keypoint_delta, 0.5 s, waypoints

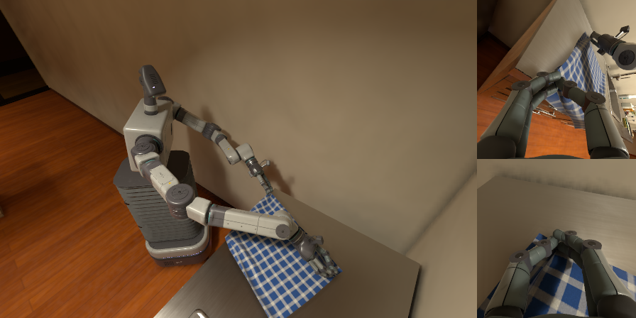R 281 809 353, 70 50 -52, -52 -15 -84, 0, tips 0 -5 145, 12 3 146, -12 8 147. L 102 808 738, 46 47 -75, -29 -72 -63, 0, tips 0 7 145, 12 -2 145, -12 -5 147. Camera 1747, -4 63 77, 100 6 0

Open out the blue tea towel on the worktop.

R500498500522506534481494467t500476500i500525501m500520499 L498495502494482484508517515t500514500i500482501m500485500
